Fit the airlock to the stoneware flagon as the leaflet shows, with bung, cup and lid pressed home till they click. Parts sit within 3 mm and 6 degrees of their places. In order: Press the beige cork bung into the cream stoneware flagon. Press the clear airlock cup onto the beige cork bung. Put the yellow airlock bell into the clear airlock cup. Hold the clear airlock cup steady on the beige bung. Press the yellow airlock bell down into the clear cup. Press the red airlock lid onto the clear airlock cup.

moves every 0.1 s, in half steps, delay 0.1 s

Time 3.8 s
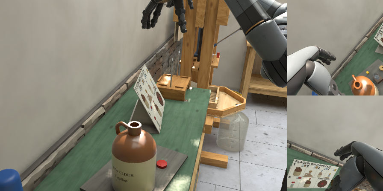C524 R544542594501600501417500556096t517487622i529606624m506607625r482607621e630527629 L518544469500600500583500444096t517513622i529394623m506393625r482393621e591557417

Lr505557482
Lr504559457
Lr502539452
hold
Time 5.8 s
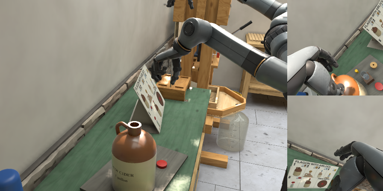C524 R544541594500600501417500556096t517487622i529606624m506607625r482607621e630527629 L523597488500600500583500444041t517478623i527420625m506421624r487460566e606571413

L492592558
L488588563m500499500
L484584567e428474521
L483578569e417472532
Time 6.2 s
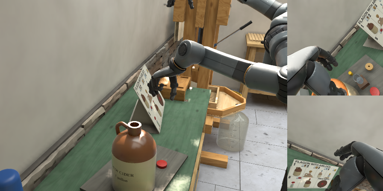C524 R544541594500600501417500556096t517487622i529606624m506607625r482607621e630527629 L522617501500600500582500443058t517490624i527416625m506416625r487460567e598569415

L481570568e418488539
L477566569e427526543
L475566568e443570546
L475572568
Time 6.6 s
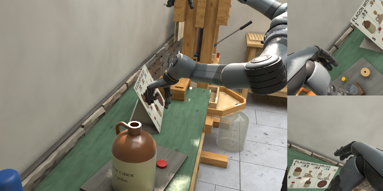C524 R544541594500600501417500556096t517487622i529606624m506607625r482607621e630527629 L518634516500600500582500443058t517491624i527416625m506416624r487460567e580567423

L476580564
L479588559499500502500
L483594550
L484600539
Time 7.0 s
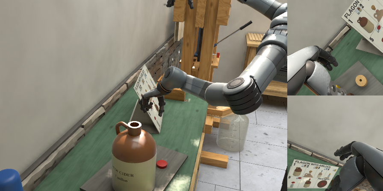C524 R544541594500600501417500556096t517487622i529606624m506607625r482607621e630527629 L513651530500600500582500443058t517491624i527416625m506416624r487460567e573589435

L485602526
L489596515
L490586506
L493564501
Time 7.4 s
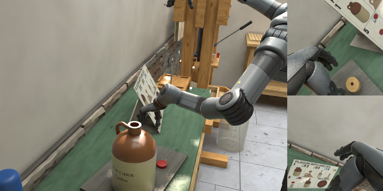C524 R544541594500600501417500556096t517487622i529606624m506607625r482607621e630527629 L511673537500600500582500443058t517491624i527416625m506416624r487460567e574603446

L494542499
L496520498e499504506
L499506497
hold
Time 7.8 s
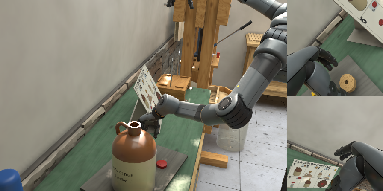C524 R544541594500600501417500556096t517487622i529606624m506607625r482607621e630527629 L510683537500600500582500443058t517491624i527416625m506416624r487460567e576608450

L498500499
hold
L499510502
L499524502
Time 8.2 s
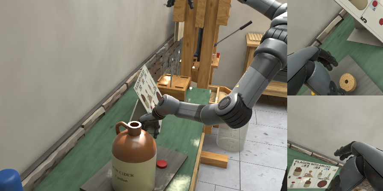C524 R544541594500600501417500556096t517487622i529606624m506607625r482607621e630527629 L510683537500600500583500444058t517491624i527416625m506416624r487460567e576608450

L499534502
L499538502
L499538502
L500534500500500500500
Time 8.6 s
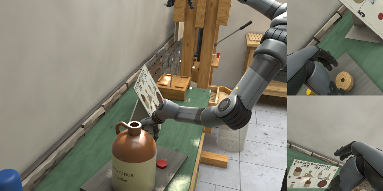C524 R544541594500600501417500556096t517487622i529606624m506607625r482607621e630527629 L510690538500600500583500444058t517491624i527416625m506416624r487460567e577611453

L502528501
L500522500
L500512500
L501504498500500500500
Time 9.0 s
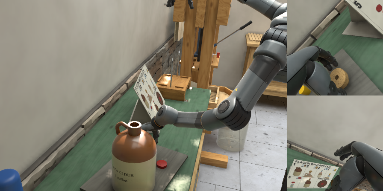C524 R544541594500600501417500556096t517487622i529606624m506607625r482607621e630527629 L509697538500600500583500444058t517491624i527416625m506416624r487460567e578613456

hold
hold
Lt500498500i500502500m500502500
Lt500492500i499507500m500508500
Lt500488500i499512500m500512500
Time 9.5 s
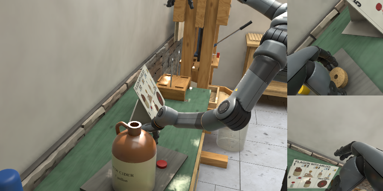C524 R544541594500600501417500556096t517487622i529606624m506607625r482607621e630527629 L510697537500600500583500444056t517490624i527417625m506417624r487460567e578614457

Lt500489500i499512500m500512500
Lt500490500i499512500m500512500
Lt501490498i500505499m500504498r500500499
Lt502474493i499510497m500509496r500500497
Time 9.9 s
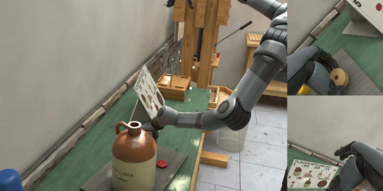C524 R544541594500600501417500556096t517487622i529606624m506607625r482607621e630527629 L509697538500600500583500444039t516484624i526427626m506428626r487460567e578614457

Lt504460486i499516495m500515493
Lt504463487i499518495r500500497
Lt505463487i498523494m500520493r500500497
Lr500500497
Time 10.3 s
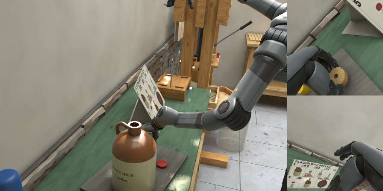C524 R544541594500600501417500556096t517487622i529606624m506607625r482607621e630527629 L510697537500600500583500444036t516479623i526425625m506426624r487460564e578614457

Lr500500497
hold
L500498500i498522494r500499497
L500482500
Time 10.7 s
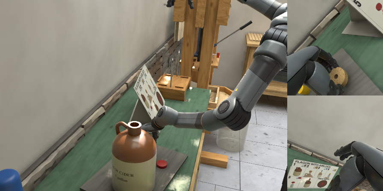C524 R544541594500600501417500556096t517487622i529606624m506607625r482607621e630527629 L510697537500600500583500444036t516480623i526426625m506427624r487460560e578614457

L498462499
L498444495t506462486r500499499
L498432490500498500500
L497416483500494500500
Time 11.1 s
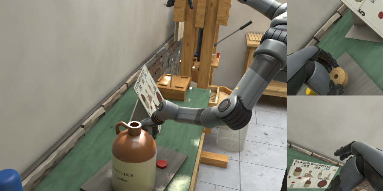C524 R544541594500600501417500556096t517487622i529606624m506607625r482607621e630527629 L509688537500600500583500444036t516480623i526426625m506427624r487458557e577611453

L495406478501494498500r500499499e484450455
L494400475499494497500e481442456
L492398474498494499500e486442460
L492398474500492500500e489442462
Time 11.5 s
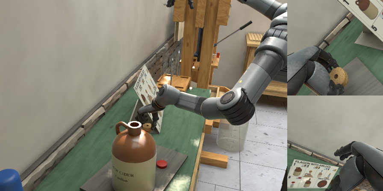C524 R544541594500600501417500556096t517487622i529606624m506607625r482607621e630527629 L508667532500600500585500448036t516480623i526426625m506427624r486457557e574601444

L492398474500492500500
L494400475498494499500
L495398473499494497500
L493398472501494498500
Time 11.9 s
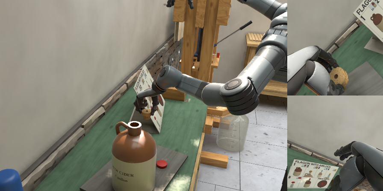C524 R544541594500600501417500556096t517487622i529606624m506607625r482607621e630527629 L507648527500600500588500452036t516480623i526426625m506427624r486457556e572588436

L491398472500492500500
L488410459498492499500
L484422444498492499500
L484446431500494500500t507462486
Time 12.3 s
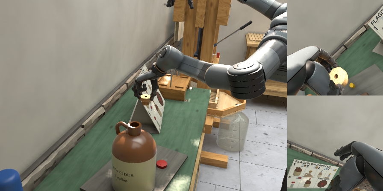C524 R544541594500600501417500556096t517487622i529606624m506607625r482607621e630527629 L505626520500600500590500457036t516480623i526426625m506427624r486457556e573573429

L484472422500494500500
L480492415500494500500
L480502415500494500500
L478506415498494499500
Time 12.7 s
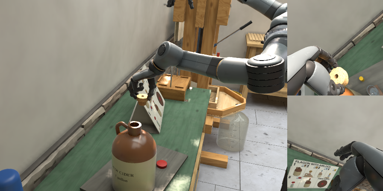C524 R544541594500600501417500556096t517487622i529606624m506607625r482607621e630527629 L501619501500600501592501461036t517480623i526426625m506427624r486457556e581565422

L480508415498494499500
L483508419498494499500
L484506426498494499500
L487504443500496500500
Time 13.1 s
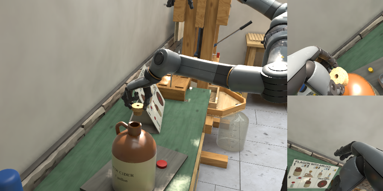C524 R544541594500600501417500556096t517487622i529606624m506607625r482607621e630527629 L496621483500600500594500465036t517480623i526426625m506428624r486457556e590569418

L492502461
L496500480
L498502495498498499500
hold
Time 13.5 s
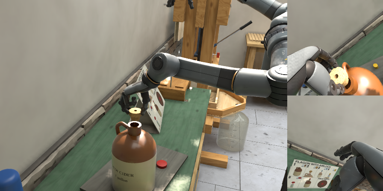C524 R544541594500600501417500556096t517487622i529606624m506607625r482607621e630527629 L495621475500600500594500466036t517480623i526426625m506428624r486457556e593571417

hold
L499512497e500498500
L497524492503500499500e500498500
L497524492
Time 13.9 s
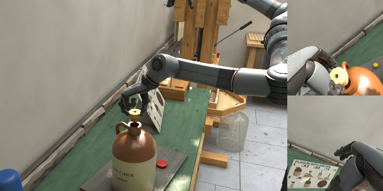C524 R544541594500600501417500556096t517487622i529606624m506607625r482607621e630527629 L494623475501600500594499467036t517480623i526426625m506428624r486457556e593571417

L499518497
L500510500
hold
hold
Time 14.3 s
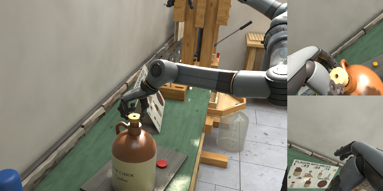C524 R544541594500600501417500556096t517487622i529606624m506607625r482607621e630527629 L494626474501600501594499467036t517480623i526426625m506428624r486457556e593571417

hold
hold
L500502500
L500506500
L500508500
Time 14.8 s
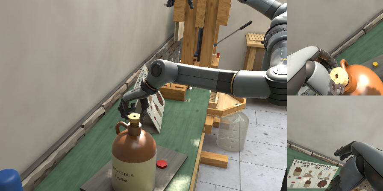C524 R544541594500600501417500556096t517487622i529606624m506607625r482607621e630527629 L494626474501600501594499467036t517480623i526426625m506428624r486457556e593571417

L500510500
L502510501t504462486m500518494
L502516501
L498500499500500500500
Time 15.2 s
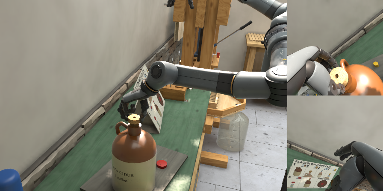C524 R544541594500600501417500556096t517487622i529606624m506607625r482607621e630527629 L494628474500600501595500467036t518480624i526426625m506428624r486457556e593572418

L500500500
hold
hold
hold
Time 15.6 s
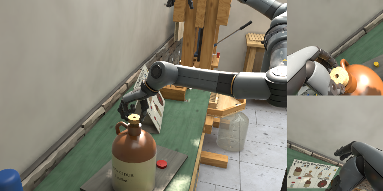C524 R544541594500600501417500556096t517487622i529606624m506607625r482607621e630527629 L494628474500600501595500468036t519480624i526426625m506429624r486457556e593572417

hold
Lt502462486
L501500503
L503496504
L503498504
L500502504
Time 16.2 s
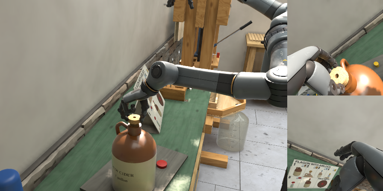C524 R544541594500600501417500556096t517487622i529606624m506607625r482607621e630527629 L494627474500600501595500468036t518480624i526426625m506428624r486457556e593572417

L503506504
L503510504
L501516503
L499500502500500500500
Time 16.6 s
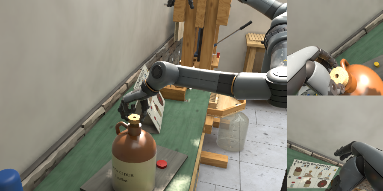C524 R545541593500600501417500556096t517487622i529606624m506607625r482607621e630527629 L494628474500600501595501468036t518480623i526426625m506428624r486457556e593572418

L501500503501502498500t501462486
hold
hold
hold
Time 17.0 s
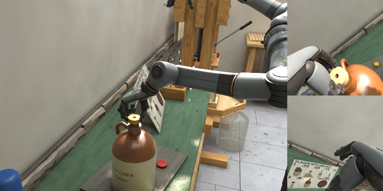C524 R544541594500600501417500556096t517487622i529606624m506607625r482607621e630527629 L494628474500600501595500468036t517480623i526426625m506428624r486457556e593572417

hold
hold
L502498505499504497500
L502496505
L502500505
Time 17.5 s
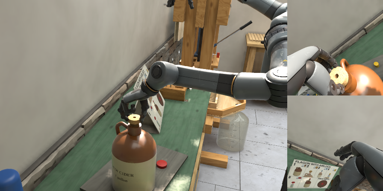C524 R544541594500600501417500556096t517487622i529606624m506607625r482607621e630527629 L494627474501600501595500468036t517480623i526426625m506428624r486457556e593572418

L501504503
L501506503
L500510500t508463487m500519493
L498512499
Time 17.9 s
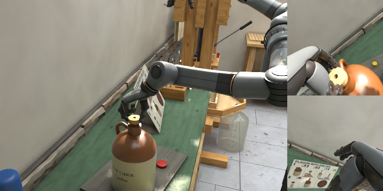C524 R544541594500600501417500556096t517487622i529606624m506607625r482607621e630527629 L494628475501600501594499467036t513479623i526426625m506427625r486457556e593572418

L500512500
L500512500
L499512502
L499510502
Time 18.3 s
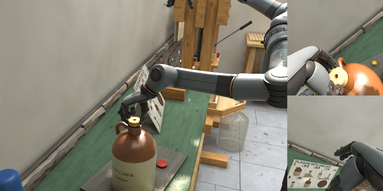C524 R544541594500600501417500556096t517487622i529606624m506607625r482607621e630527629 L494630475501600501594499466036t514479623i526426625m506428625r486457556e593573418

hold
hold
Lt508462486
hold
L500506500500494500500
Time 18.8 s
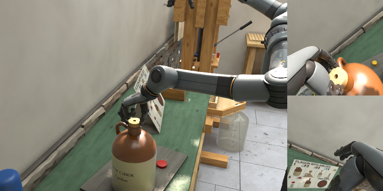C524 R545541594500600501417500556096t517487622i529606624m506607625r482607621e630527629 L494631475501600501594500466036t514480623i526427625m506428624r486457556e593573418

L500506500500482500500
L500506500501470498500
L500506500501466498500
L500506500498470499500
